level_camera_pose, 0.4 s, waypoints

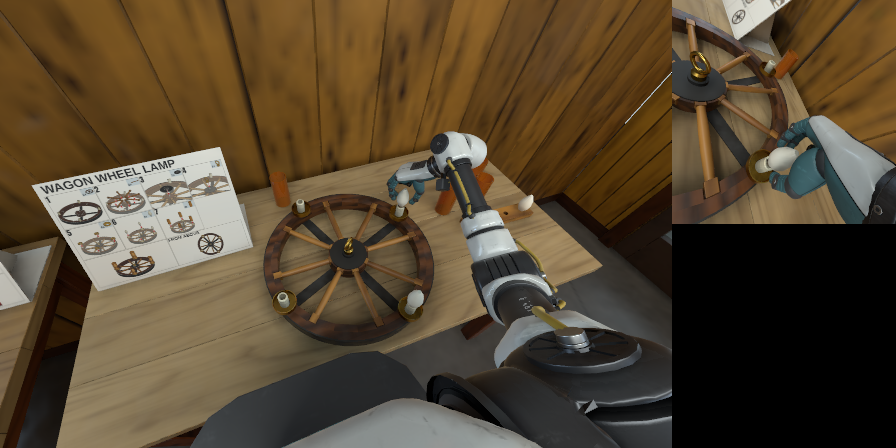R 199 587 564, 0 100 3, -89 -1 45, 37, tips 15 21 124, 24 73 125, 6 73 125, -10 40 65, -21 39 59. Base. Camera 1503, 0 78 62, 100 0 0
R550647391500600503411499545037t500500500i500500500m500500500r500500500l500500500 B500500500

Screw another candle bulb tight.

R549646391499600503401500487037
